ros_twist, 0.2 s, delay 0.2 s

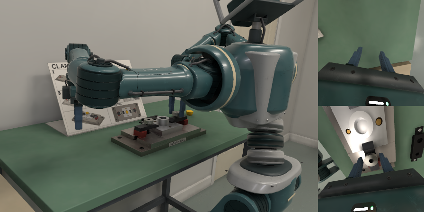R 340 -29 93, 0 0 -100, 100 -4 0, 48. L 360 420 131, 0 0 -100, -88 48 0, 50. Base. Camera -401 874 431, 66 -71 -26, -72 -69 7

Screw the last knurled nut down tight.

right_twist: {linear: {x: 0.000, y: -0.002, z: 0.000}, angular: {x: 0.00, y: 0.00, z: 2.00}}
right_gripper: {position: 0.048}
left_twist: {linear: {x: 0.000, y: 0.000, z: 0.000}, angular: {x: 0.00, y: 0.00, z: 0.00}}
left_gripper: {position: 0.050}
cmd_vel: {linear: {x: 0.000, y: 0.000}, angular: {z: 0.00}}
